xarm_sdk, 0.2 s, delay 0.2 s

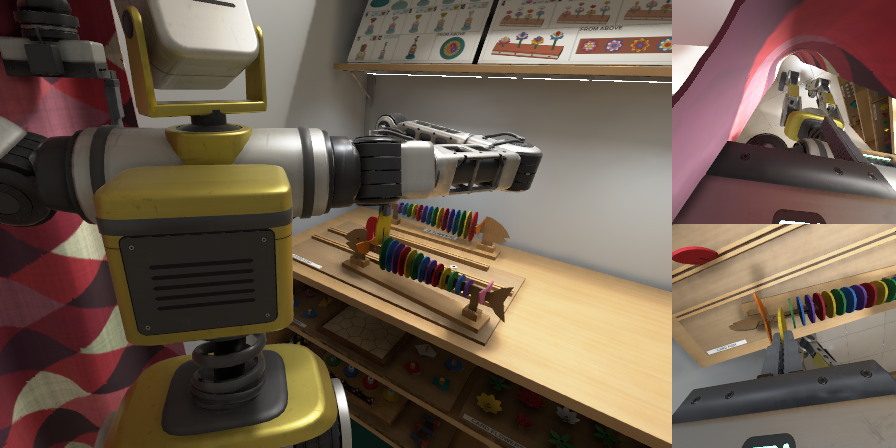R 370 -372 206, 0 0 -100, -84 -55 0, 3. L 186 212 433, 0 0 -100, 0 -100 0, 110. Base. Camera -441 -54 520, 90 -21 -38, -21 -98 3
right.set_servo_cartesian([370.1, -371.6, 206.0, 179.7, -0.1, -56.9])
right.set_gripper_position(26)
left.set_servo_cartesian([186.0, 212.4, 433.1, -180.0, -0.1, 0.1])
left.set_gripper_position(850)
base.move(0.0, 0.0, 0.0)

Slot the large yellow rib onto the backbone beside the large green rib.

right.set_servo_cartesian([370.7, -370.7, 190.7, 179.8, -0.1, -56.9])
right.set_gripper_position(0)
base.move(-0.1, 0.0, 0.0)
